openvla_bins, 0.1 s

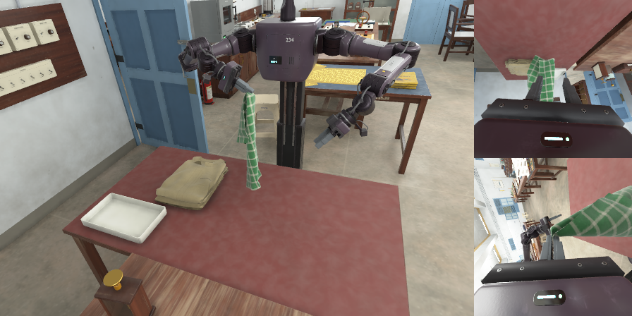R 49 -252 1068, 80 58 -13, -35 63 69, 2. L 313 -58 1086, -67 64 38, -15 39 -91, 40. Base. Camera 932, -7 -83 -55

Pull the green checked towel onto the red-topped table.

128 128 129 129 124 125 0 128 129 128 132 128 130 93 128 128 128
